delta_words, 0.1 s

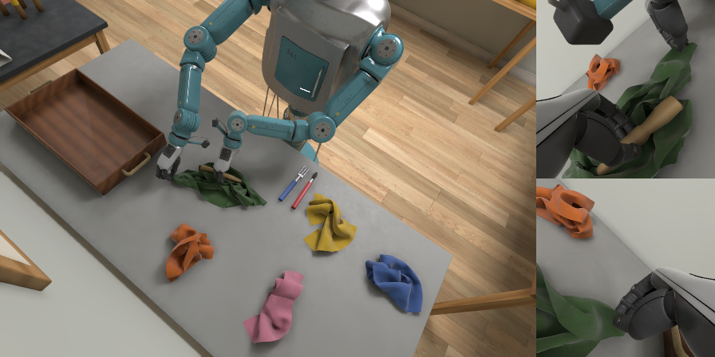R -243 963 514, -8 99 -11, -59 -14 -79, 0, tips 16 42 123, 21 56 124, 5 57 124. L -58 966 534, 0 100 0, 33 0 95, 17, tips 15 -31 125, 21 -62 125, 4 -63 126. Base. Camera 1792, 10 87 48, 99 -12 0

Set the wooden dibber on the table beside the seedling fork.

R right 0 open 1t500505498i500495498m500499500 L left 13 up 10 away 7 cw 1 close 14t501484495i500510497m500505498 B500500500
